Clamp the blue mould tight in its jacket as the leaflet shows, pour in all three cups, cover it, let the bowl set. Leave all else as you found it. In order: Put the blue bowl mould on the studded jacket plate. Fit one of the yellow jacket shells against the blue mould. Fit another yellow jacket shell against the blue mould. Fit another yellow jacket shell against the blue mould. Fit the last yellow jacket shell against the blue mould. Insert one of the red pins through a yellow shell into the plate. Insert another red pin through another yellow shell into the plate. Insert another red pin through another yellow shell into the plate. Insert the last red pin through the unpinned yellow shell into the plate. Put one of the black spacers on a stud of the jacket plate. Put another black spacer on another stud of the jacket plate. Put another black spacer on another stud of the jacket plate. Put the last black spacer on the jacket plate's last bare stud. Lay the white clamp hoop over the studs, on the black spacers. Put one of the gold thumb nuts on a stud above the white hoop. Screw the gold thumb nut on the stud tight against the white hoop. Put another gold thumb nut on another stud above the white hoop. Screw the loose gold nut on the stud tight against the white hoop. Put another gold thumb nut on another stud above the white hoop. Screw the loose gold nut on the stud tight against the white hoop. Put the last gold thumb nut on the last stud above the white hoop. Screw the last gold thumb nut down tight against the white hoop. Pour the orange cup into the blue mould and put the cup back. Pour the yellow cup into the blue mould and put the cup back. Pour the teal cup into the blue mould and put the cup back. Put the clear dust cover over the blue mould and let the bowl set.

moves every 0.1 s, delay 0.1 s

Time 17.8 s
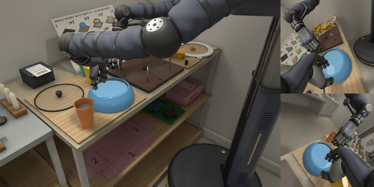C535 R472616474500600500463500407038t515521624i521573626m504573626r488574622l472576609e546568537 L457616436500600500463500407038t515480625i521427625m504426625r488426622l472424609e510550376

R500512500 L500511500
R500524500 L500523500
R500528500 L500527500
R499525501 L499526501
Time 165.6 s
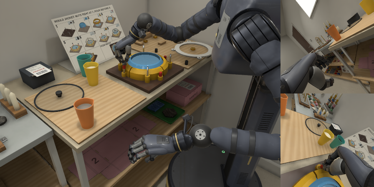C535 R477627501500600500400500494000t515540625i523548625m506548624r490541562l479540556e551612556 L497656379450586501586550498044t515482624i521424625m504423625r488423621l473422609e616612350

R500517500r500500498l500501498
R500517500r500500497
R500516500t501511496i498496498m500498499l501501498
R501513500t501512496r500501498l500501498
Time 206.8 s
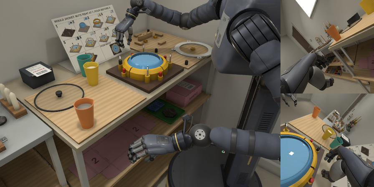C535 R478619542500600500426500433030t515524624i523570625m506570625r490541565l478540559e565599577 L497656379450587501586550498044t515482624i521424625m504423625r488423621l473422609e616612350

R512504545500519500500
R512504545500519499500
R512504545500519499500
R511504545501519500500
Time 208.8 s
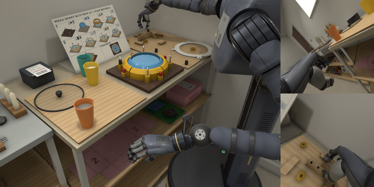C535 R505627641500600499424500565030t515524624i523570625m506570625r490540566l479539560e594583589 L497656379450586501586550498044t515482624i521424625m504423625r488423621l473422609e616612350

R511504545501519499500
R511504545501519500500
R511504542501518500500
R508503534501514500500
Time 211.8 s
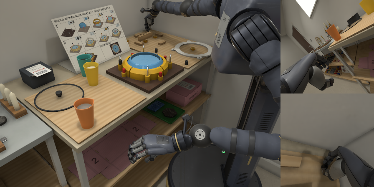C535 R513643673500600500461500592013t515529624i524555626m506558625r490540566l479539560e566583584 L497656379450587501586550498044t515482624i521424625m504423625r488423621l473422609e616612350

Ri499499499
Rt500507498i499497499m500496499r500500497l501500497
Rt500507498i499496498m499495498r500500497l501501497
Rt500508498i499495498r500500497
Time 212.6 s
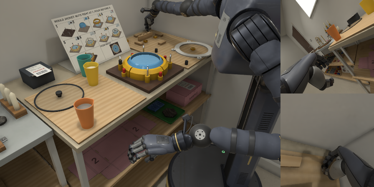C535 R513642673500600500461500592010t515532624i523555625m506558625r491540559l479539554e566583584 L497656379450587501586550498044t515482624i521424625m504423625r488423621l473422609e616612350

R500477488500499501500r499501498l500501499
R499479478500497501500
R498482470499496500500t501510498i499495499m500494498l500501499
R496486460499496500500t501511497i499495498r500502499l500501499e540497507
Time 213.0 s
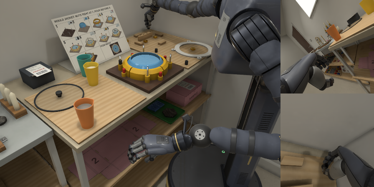C535 R513633668500600501459499591010t515532624i523555625m506558625r490540557l479540552e578586587 L497656379450587501586550498044t515482624i521424625m504423625r488423621l473422609e616612350

R495490452500495500500t501512497i499494498
R496492448499494500500m500494497l500501499
R496492448499495500500i499495498r500502499
R496492448499495500500
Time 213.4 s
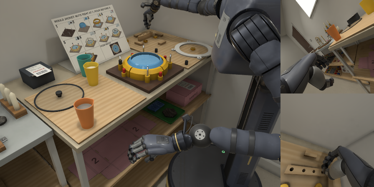C535 R511629651500600501453499588010t515532624i523555625m506558625r490542556l478541551e594583589 L497656379450587501587550498044t515482624i521424625m504423625r488423621l473422609e616612349

R496492448499494500500
R495491449499494500500
R495491450499495500500
R496491450499495500500
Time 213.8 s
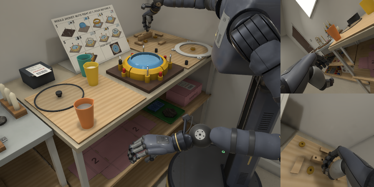C535 R509625626500600501445499584010t515532624i523555625m506557625r490544556l478542551e602576591 L497656379450587501586550498044t515482624i521424625m504423625r488423621l473422609e616612350

R496491450499495500500e502494501
R495491449499495500500e498497501
R495491449499494500500e493502500
R495492450499494500500
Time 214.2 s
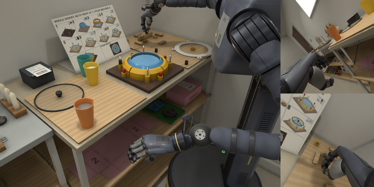C535 R507621604500600501439499580010t515532624i523555625m506557625r490544556l478542551e603574591 L497656379450587501586550498044t515482624i521424625m504423625r488423621l473422609e616612350

R496492450499495500500
R496492449499495500500
R495491450500494500500
R495491450500494500500
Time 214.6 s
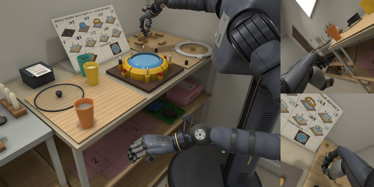C535 R505617581500600500433500574010t515532624i523555625m506557625r490544556l478542551e598581590 L497656379450587501586550498044t515482624i521424625m504423625r488423621l473422609e616612350

R495492450500495500500
R496494452499495499500
R496498459499495499500
R498507473t500510497i499496498
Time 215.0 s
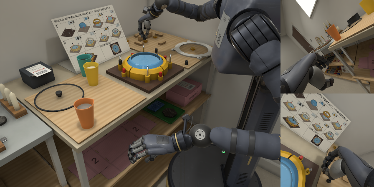C535 R503614560500600500427500569010t515532624i523555625m506557625r490544556l478542551e585592585 L497656379450587501586550498044t515482624i521424625m504423625r488423621l473422609e616612350

R499511487500499500500t500508498i500497499m500495498
R500508496
hold
hold
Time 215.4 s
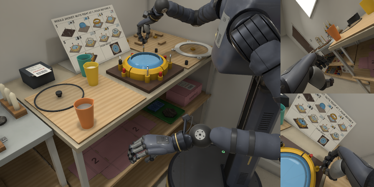C535 R502617552500600500425500567010t515532624i524555625m506558625r490544556l478542551e580597582 L497656379450587501586550498044t515482624i521424625m504423625r488423621l473422609e616612350

hold
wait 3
R498503501
R497506501
R498508500
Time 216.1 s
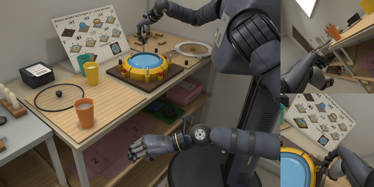C535 R502618552500600500425500567010t515531624i524555625m506558625r490544556l478542551e581597582 L497656379450587501586550498044t515482624i521424625m504423625r488423621l473422609e616612350

R499508500
hold
R500501500
hold
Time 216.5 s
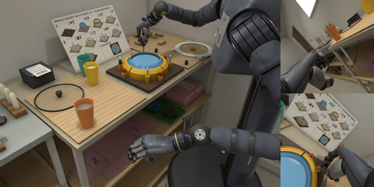C535 R501621552500600500425500567010t515531624i524555625m506558625r490544556l478542551e581598582 L497656379450587501586550498044t515482624i521424625m504423625r488423621l473422609e616612350

hold
R500507500
R500514500
R500517500
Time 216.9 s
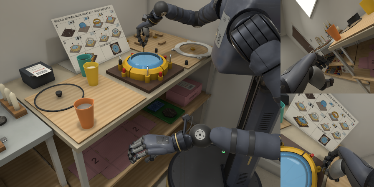C535 R501622552500600500425500567010t515531624i524555625m506557625r490544556l478542551e582598582 L497656379450587501586550498044t515482624i521424625m504423625r488423621l473422609e616612350

R500517500t500506498i499498499m500496498
R500517500t500502500i500499500m500499500
R500515500t500499500i500501500m500501500
R500509500t500498500i500502500m500502500
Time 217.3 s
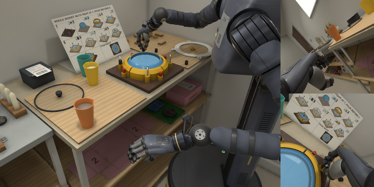C535 R501629552500600500425500567011t515531624i524555625m506557625r490544556l478542551e584600581 L497656379450587501586550498044t515482624i521424625m504423625r488423621l473422609e616612350

Rt500497500i500504500m500504500
Rt500496500i500505500m500505500
Rt500496500i500509500m500507500r500498504l500498504
Rt500499500i500508500l500499503
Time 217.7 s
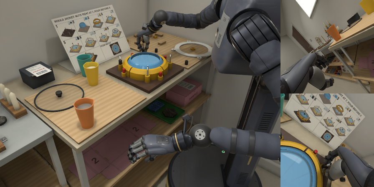C535 R501631552500600500425500567018t515527625i524559625m506562625r490544556l478542551e585601581 L497656379450587501586550498044t515482624i521424625m504423625r488423621l473422609e616612350

Rr500498507l501498506
Rr500499504
R500498500l500500503 L500498500
R500494500r500500502l500500502e499492502 L500494500e500495500
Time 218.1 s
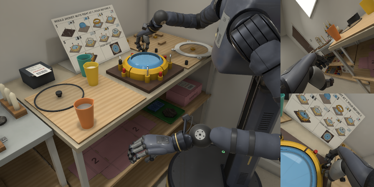C535 R501631552500600500425500567026t515526625i524566625m506567625r490541562l479539556e585601581 L497656379450587501586550498044t515482624i521424625m504423625r488423621l473422609e616612350

R500489500e500486501 L500489500e500489500
R500484500r500500502e500482500 L500484500e500483501
R500480500r500500502l501500501e500480500 L500480500e500480500
R500475500e499479500 L500476500e500478498
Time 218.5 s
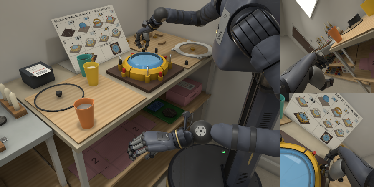C535 R501627552500600500425500567026t515526625i524567625m506567625r490541564l478539558e585596581 L497651379450587501586550498044t515482624i521424625m504423625r488423621l473422609e616608349

R500473500r500499501e498478501 L500474500e500477497
R500476500e499479500 L500476500e500478498
R500480500e500480500 L500479500e500479500
R500481500e500480500 L500480500e500480500
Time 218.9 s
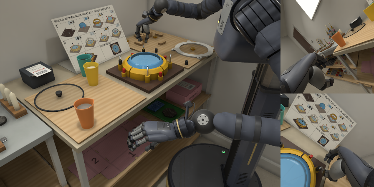C535 R501617552500600500425500567026t515526625i524567625m506567625r490540566l479539559e584586581 L497641379450587501586550498044t515482624i521424625m504423625r488423621l473422609e616598348

R500481500e500480500 L500481500e500481501
R500480500e500480500 L500480500e500480500
R500480500e501480500 L500481500e500480500
R500480500e500480500 L500480500e500480500
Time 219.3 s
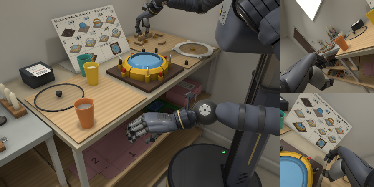C535 R501607552500600500425500567026t515526625i524567625m506567625r490540566l479539559e584577581 L497631379450587501587550498044t515482624i521424625m504423625r488423621l473422609e616589348

R500481500e500480500 L500481500e500481501
R500480500e500480500 L500480500e500480500
R500479500e500480500 L500479500e500479500
R500479500e500479500 L500479500e500479500
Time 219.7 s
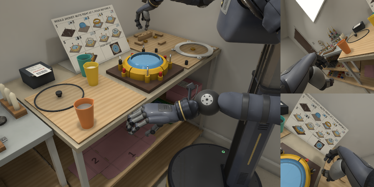C535 R501598552500600500425500567026t515526625i524567625m506567625r490540566l479539559e584569581 L497623379450587501586550498044t515482624i521424625m504423625r488423621l473422609e616580348

R500480500e501479500 L500480500e500480500
R500480500e501480500 L500481500e500480501
R500479500e500479500 L500479500e500479500
R500480500e500479500 L500479500e500479500
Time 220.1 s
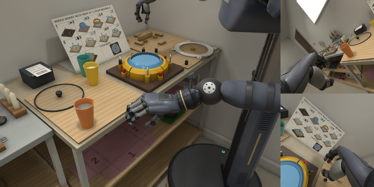C535 R501589552500600500425500567026t515526625i524567625m506567625r490540566l479539559e584559581 L497614379450587501587550498044t515482624i521424625m504423625r488423621l473422609e616571349

R500480500e500479500 L500479500e500479500
R500480500e501479500 L500480500e500480501
R500482500e501480500 L500483500e501481502
R501487500e502483500 L500487500e501484504
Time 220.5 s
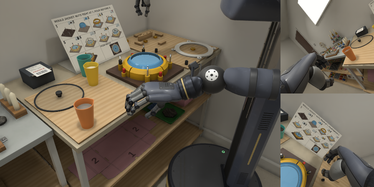C535 R501580552500600500425500567026t515526625i524567625m506567625r490540566l479539559e584550581 L497605379450587501586550498044t515482624i521424625m504423625r488423621l473422609e616562349

R500492500e502489500 L500492500e501490502
R500497500
hold
hold
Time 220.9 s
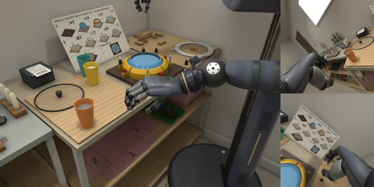C535 R501577552500600500425500567026t515526625i524567625m506567625r490540566l479539559e585545581 L497601379450586501586550498044t515482624i521424625m504423625r488423621l473422609e616558350

hold
Re500505497
Re501518489
R500500499e502530480
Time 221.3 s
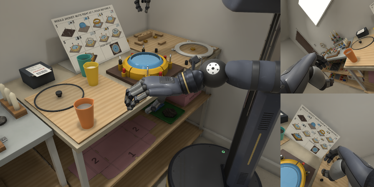C535 R501576552500600500425500567026t515526625i524567625m506567625r490540566l479539559e585546581 L497601379450587501586550498044t515482624i521424625m504423625r488423621l473422609e616558349

Re501535474
Re500535471
Re499534468
Re497532465
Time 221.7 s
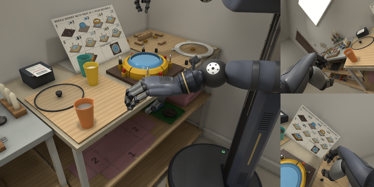C535 R501576552500600500425500566026t515526625i524567625m506567625r490540566l479539559e586560570 L497601379450587501586550498044t515482624i521424625m504423625r488423621l473422609e616558349

Re496530463
R500500500e494527462
Re493524460
Re491521458
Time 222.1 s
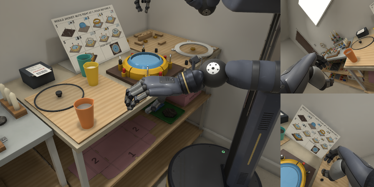C535 R501576552500600500425500566026t515526625i524567625m506567625r490540566l479539559e584573554 L497601379450587501586550498044t515482624i521424625m504423625r488423621l473422609e616558349

R500500500e489519457
Re488516456
Re488511459
hold
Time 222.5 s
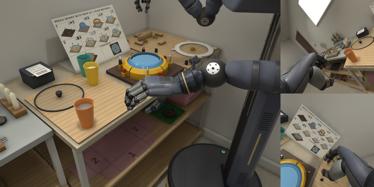C535 R501577552500600500425500566026t515526625i524567625m506567625r490540566l479539559e579581536 L497601379450587501586550498044t515482624i521424625m504423625r488423621l473422609e616558349

hold
hold
R504509506500496500500t500498500i500503500m500503500
R508520511500491500500
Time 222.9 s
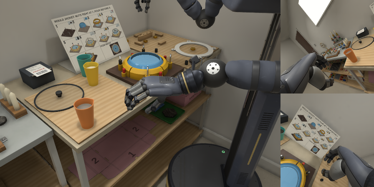C535 R501577552500600500425500566026t515526625i524567625m506567625r490540566l479539559e577583530 L497601379450587501586550498044t515482624i521424625m504423625r488423621l473422609e616558349

R513530516500486500500
R516536519500483501500
R517539522500481501500
R517541522500481500500e541495510
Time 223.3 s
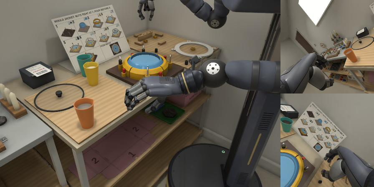C535 R507591560500600500412500548030t514524625i524570625m506570625r490540566l479539559e593584533 L497601379450587501586550498044t515482624i521424625m504423625r488423621l473422609e616558349

R516541522500481500500e535493511
R516540522500481501500
R516540522500481501500
R517540522500481500500
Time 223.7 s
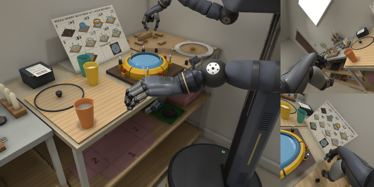C535 R514609569500600500402500520030t514524625i524570625m506570625r490540566l479539559e609580539 L497601379450587501587550498044t515482624i521424625m504423625r488423621l473422609e616558349

R517540521500481500500
R515539520500482501500
R512531517500486501500
R509522512500490500500
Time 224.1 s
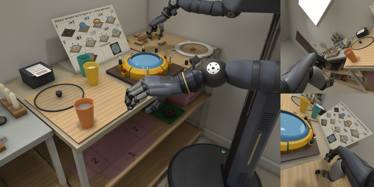C535 R521626579500600500400500493030t514524625i524570625m506570625r490540566l479539559e616575548 L497601379450586501586550498044t515482624i521424625m504423625r488423621l473422609e616558349

R505511505500494500500
hold
hold
R500500500
hold
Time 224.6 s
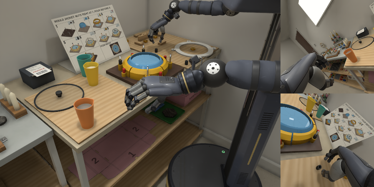C535 R523630581499600500401499486030t514524625i524570625m506570625r490540566l479539559e616573551 L497601379450587501586550498044t515482624i521424625m504423625r488423621l473422609e616558349

R500500500
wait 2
R500508500
R499517500e494505494
R499522500e492506493
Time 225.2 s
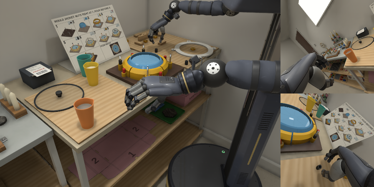C535 R523631581500600500401499486030t514524625i524570625m506570625r490540566l479539559e615573550 L497601379450586501586550498044t515482624i521424625m504423625r488423621l473422609e616558349

R499522500t501506500i500497500m500496500
R500519500i500496500m500495500
R500514500t500506500i500496500m500495500
R500507500t500505500i500496500m500495500
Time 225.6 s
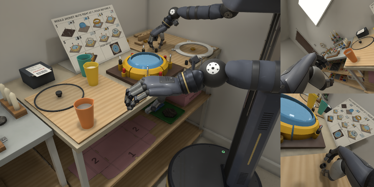C535 R523641581500600500401500486024t515528625i524567625m506567625r490540566l479539559e612575548 L497601379450587501586550498044t515482624i521424625m504423625r488423621l473422609e616558349

Rt500505500i500496500m500495500
R500500500t500505500i500496500m500495500
Rt500505500i500496500m500495500
Rt500500499i500495500m500495500
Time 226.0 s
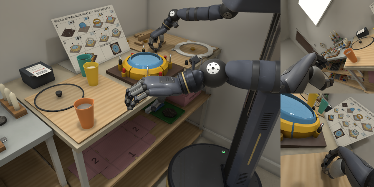C535 R523643581500600500401499486013t515534625i524563625m506561625r490540566l479539559e612576548 L497601379450587501586550498044t515482624i521424625m504423625r488423621l473422609e616558349

Rt500505498i499499499m500498499
Rt501511497i499497499m500497498r500501498l500500498
Rt502516495i499497498m499496497r500500497
Ri499495498l500500497
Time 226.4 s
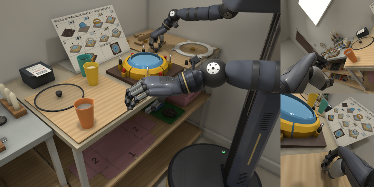C535 R523643581500600500401499486011t515534624i524561625m507559626r490540566l479539559e612576548 L497601379450587501586550498044t515482624i521424625m504423625r488423621l473422609e616558349

Rt501513496i499493498m500494497r500500497
R500498499t500511497i498491498m500495498r500500497l501501498
R500490499t500510497r500500497l501501498
R501481496500499500500
